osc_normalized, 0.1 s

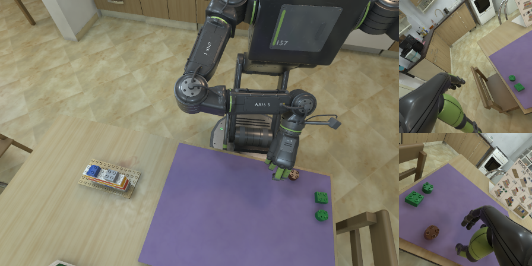R 433 -18 72, 1 -1 -100, 98 -20 1, 39, tips 15 20 124, 23 74 125, 6 74 125, -10 40 66, -21 39 59. L 446 287 304, 0 0 -100, -100 0 0, 96, tips 15 12 123, 21 -106 124, 4 -106 125, -13 -107 122, -28 -104 102. Base. Camera 746 -232 738, -53 -7 -85, -11 99 -1

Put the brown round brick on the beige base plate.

[-0.020, 0.107, -0.023, 0.000, 0.000, 0.000, 0.19, 0.000, 0.000, 0.000, 0.000, 0.000, 0.000, 0.000, 0.000, 0.000, 0.000, 0.000, 0.000, 0.000, 0.000, 0.000, 0.000, 0.000, 0.000, 0.000, 0.000, 0.000, -1.00, 0.000, 0.000, 0.000, 0.000, 0.000, 0.000, 0.000, 0.000, 0.000, 0.000, 0.000, 0.000, 0.000, 0.000, 0.000, 0.000, 0.000, 0.000]
